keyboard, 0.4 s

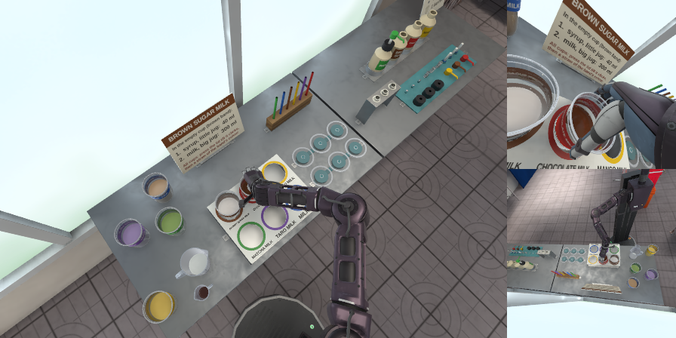R 7 1042 357, 0 100 0, -35 0 94, 81, tips 11 -10 103, 18 97 100, 2 88 104, -13 84 101, -24 95 81. Base. Camera 1186, 2 93 38, 100 -2 0

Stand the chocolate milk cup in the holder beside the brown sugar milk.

> r10 thumb 1 -17 -6 index 0 5 -3 middle 0 16 -3 ring 0 15 -2 little 1 2 -1
